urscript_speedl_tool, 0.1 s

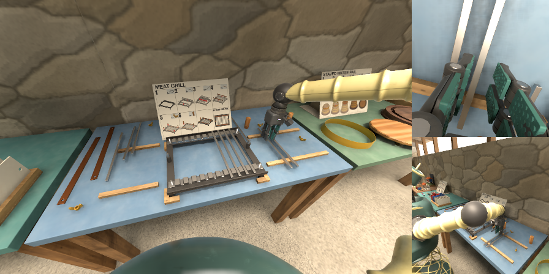R 334 471 564, 0 100 0, -97 0 -23, 28. Base. Head -1 41. Camera 522, 0 65 76, 100 0 0

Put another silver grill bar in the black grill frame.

speedl(in_tool([-0.002, -0.002, 0.047, 0.00, 0.00, 0.00]), a=5)
rq_move(191)
set_base([0.000, 0.000, 0.00])
set_head([0.00, 0.00])
